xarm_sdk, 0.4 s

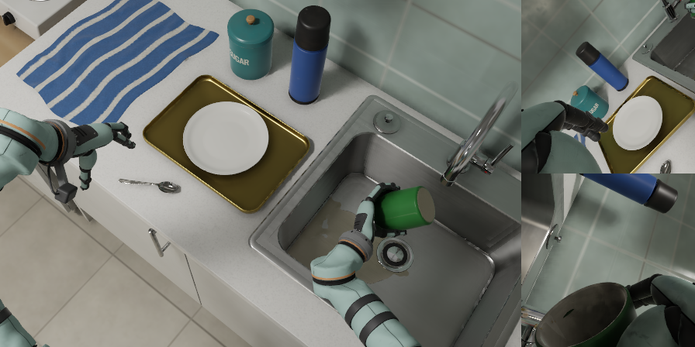R 717 -5 130, 78 -55 -31, 62 72 31, 72, tips 13 -3 104, 18 82 106, 4 80 106. L 396 399 326, 0 0 -100, -100 0 0, 81, tips 13 10 103, 18 -89 104, 3 -90 105. Camera 206 -46 1088, 38 28 -88, 61 -79 2
right.set_servo_cartesian([717.3, -4.8, 130.0, 135.2, 64.1, 97.2])
right.set_gripper_position(754)
right.move_thumb(12.6, -2.7, 104.3)
right.move_index(18.0, 82.3, 106.0)
right.move_middle(3.7, 80.4, 105.8)
left.set_servo_cartesian([395.9, 398.7, 326.3, 180.0, -0.1, -90.0])
left.set_gripper_position(850)
left.move_thumb(12.7, 10.3, 103.3)
left.move_index(17.8, -89.0, 104.3)
left.move_middle(3.5, -89.5, 105.2)

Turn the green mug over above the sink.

right.set_servo_cartesian([720.3, -12.1, 131.4, 145.1, 48.8, 103.1])
right.set_gripper_position(598)
right.move_thumb(13.5, 40.3, 98.5)
right.move_index(18.1, 61.4, 108.0)
right.move_middle(3.3, 60.7, 103.0)
left.set_servo_cartesian([395.8, 399.0, 326.2, 180.0, -0.1, -90.0])
